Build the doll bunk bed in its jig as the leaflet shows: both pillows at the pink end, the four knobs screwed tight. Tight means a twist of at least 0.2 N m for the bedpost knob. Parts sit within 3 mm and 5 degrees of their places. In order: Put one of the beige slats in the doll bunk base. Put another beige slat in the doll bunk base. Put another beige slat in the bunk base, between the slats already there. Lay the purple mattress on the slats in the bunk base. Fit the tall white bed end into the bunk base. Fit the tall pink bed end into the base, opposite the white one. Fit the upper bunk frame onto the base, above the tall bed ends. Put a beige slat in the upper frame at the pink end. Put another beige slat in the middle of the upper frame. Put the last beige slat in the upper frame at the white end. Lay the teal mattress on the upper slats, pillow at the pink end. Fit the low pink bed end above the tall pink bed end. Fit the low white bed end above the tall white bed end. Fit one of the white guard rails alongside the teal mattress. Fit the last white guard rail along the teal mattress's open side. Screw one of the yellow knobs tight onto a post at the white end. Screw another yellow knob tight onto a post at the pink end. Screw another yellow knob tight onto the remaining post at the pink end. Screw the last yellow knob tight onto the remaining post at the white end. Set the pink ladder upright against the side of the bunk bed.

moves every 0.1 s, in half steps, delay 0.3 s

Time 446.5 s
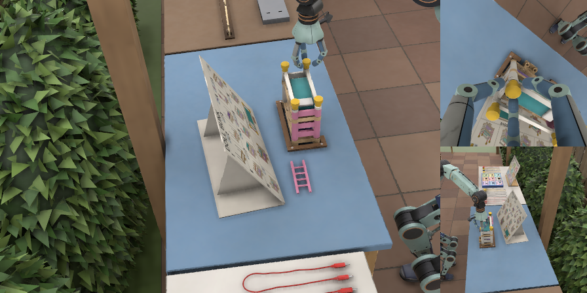C545 R545745578500600500535500406033t500475647i521512646m478512646e609655527

R500500500
hold
Rt500506499i496498500m504498500
R500500500500502500500
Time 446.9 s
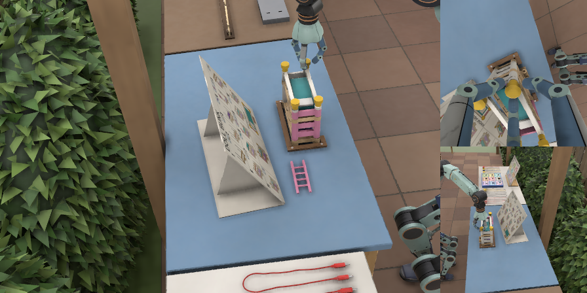C545 R545745578500600500563500422033t500475647i521512646m478512646e609655527

R500500500500504500500t500506499i496498500m504498500
R500500500500504500500t500500499i496498500m504498500
R500500500500506500500t500499500i496498500m504498500
R502500499500508500500i496498500m502499500
R500500500500512500500t500505499i496498498m504498498
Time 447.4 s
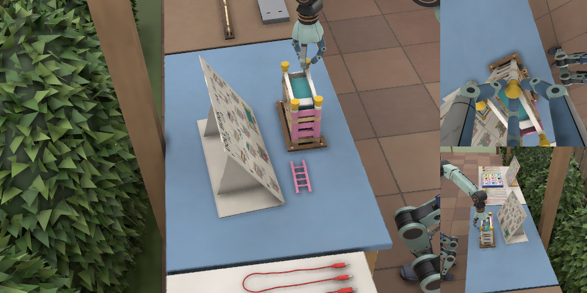C545 R545745579500600500561500421025t500480647i518510646m482510647e609655527

R500500500500528500500t500509497i491495495m509495495
R500502500500550500500t500512495i487493492m514492492
R500502500500578500500
R500500500498604501500t500507497i492496496m508494496
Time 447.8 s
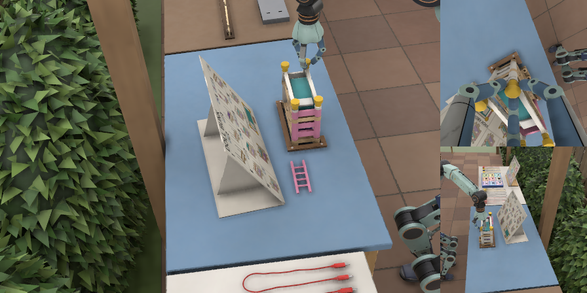C545 R545745578500600500554500416023t500479647i516509647m484510647e609655527

R500500500498616501500t500508497i491495496
R500502500500618500500i490495495m510493495
R500502500500616500500t500510496i488494494m511492494
R500502500498618501500m512491493
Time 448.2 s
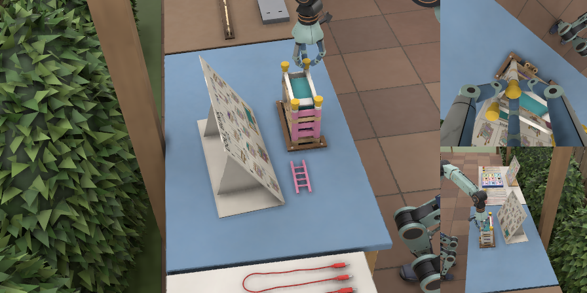C545 R544745578500600500494500400021t500480646i516509646m485510646e609655527

R500502500498618501500
R500502500500618500500
R500502500500616500500
R500502500498618501500
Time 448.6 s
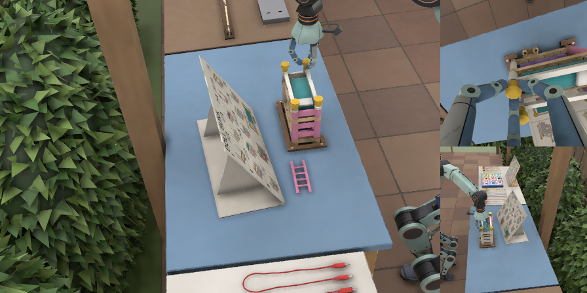C545 R544745579499600500419500441021t500481646i515509646m485510646e609655527

R501502502498618501500
R501502502498616501500
R500502500500618500500
R500502500500616500500
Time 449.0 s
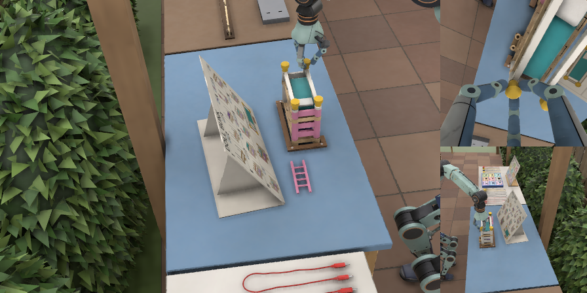C545 R544745579500600500403500524021t500481646i515509646m485510646e609655527

R500502500498618501500
R501502502500616503500
R501502502500616500500
R502502499500618500500
